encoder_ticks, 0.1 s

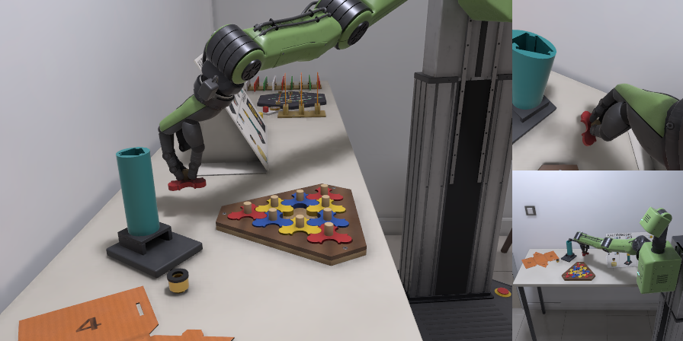R joints 42 52 32 -81 79, 391 -734 79, -2 2 -100, -47 -88 -1, 5, tips 15 36 124, 24 55 126, 6 57 125, -10 43 57. Torso joints 727. Base. Camera 1119 -633 344, -94 2 -35, 4 100 -4
2521,2638,2408,1129,2948,5,15,36,124,24,55,126,6,57,125,-10,43,57,727,0,0,2048

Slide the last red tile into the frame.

2522,2639,2405,1131,2947,0,17,44,122,23,52,124,6,54,124,-10,43,58,727,0,0,2076
